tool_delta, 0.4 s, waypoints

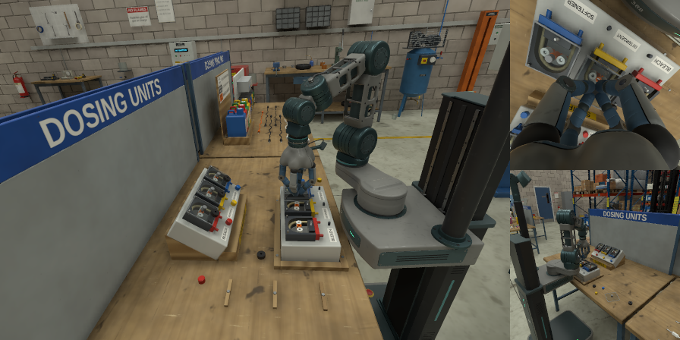R 114 455 719, 0 100 0, -35 0 -94, 8, tips 0 -13 157, 14 0 157, 0 14 158, -13 0 157. Base. Camera 612, -2 46 89, 100 5 0

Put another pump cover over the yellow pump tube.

R504507513499501496492t501514492i482500490m502477487r522500487 B500500500
